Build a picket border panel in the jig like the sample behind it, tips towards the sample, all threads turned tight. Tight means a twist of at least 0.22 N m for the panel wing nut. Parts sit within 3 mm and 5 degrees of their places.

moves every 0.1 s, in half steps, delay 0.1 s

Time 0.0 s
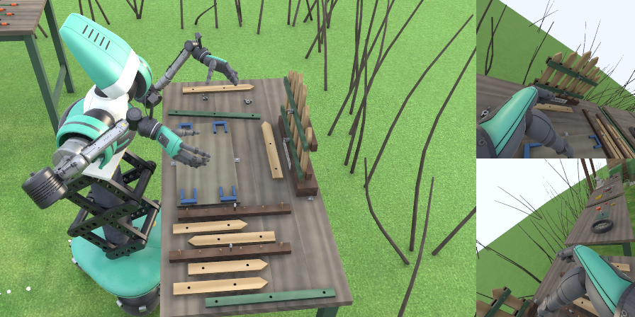C545 R478756520587539529531501405096t515488623i521606624m504606625r487607622l472604602e369756472 L490793656511535407401497487096t515512623i521394624m504394625r487393622l472396602e405840692

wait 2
R500500493502502501500
R500500481504504500500
R502502466508508502500
R503506455510512503500e491516495
R503510444513514505500e489520496
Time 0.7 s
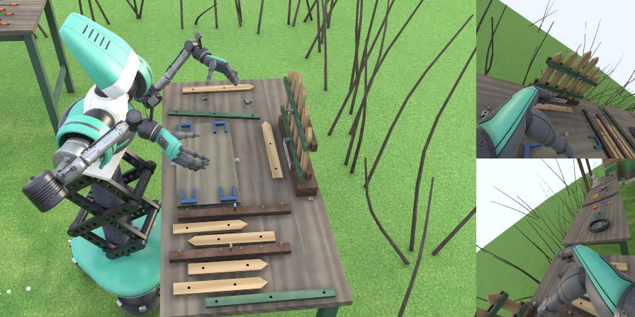C545 R478756516588539527527505404096t515488623i521606624m504606625r487607622l472604602e369758472 L490793656511535407401497487096t515512623i521394624m504394625r487393622l472396602e405840692

R503514437518514506500e488532493
R502522429521516508500e492542490
R505532426523518509500e496544491
R506542427525516513500e502554489
R509552433527514514500e510556492
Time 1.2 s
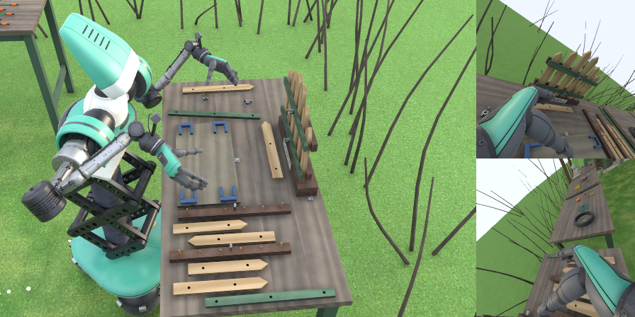C545 R479762498589540522514522403096t515488623i521606624m504606625r487607622l472604602e367767470 L490793656511535407401497487096t515512623i521394624m504394625r487393622l472396602e405840692

R512562440529512517500
R517572452530508520500e522558494
R524582468531504523500e533560496
R531588491528498524500e547560500
R538592511526494527500e555558502
